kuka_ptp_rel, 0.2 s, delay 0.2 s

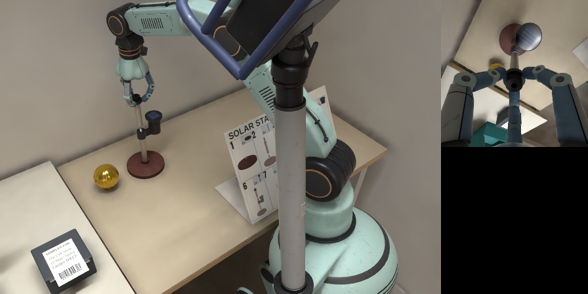R joints -9 28 69 -2 73 -169, 561 85 285, 1 0 -100, -100 4 -1, 28, tips 0 -22 146, 19 11 146, -19 11 146. Torso joints 220. Base. Camera -309 697 1020, 49 -56 -67, -75 -66 2

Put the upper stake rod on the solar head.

PTP_REL {A1 0.13, A2 0.23, A3 -0.07, A4 0.28, A5 0.06, A6 -0.25}
GRIP(13.3)
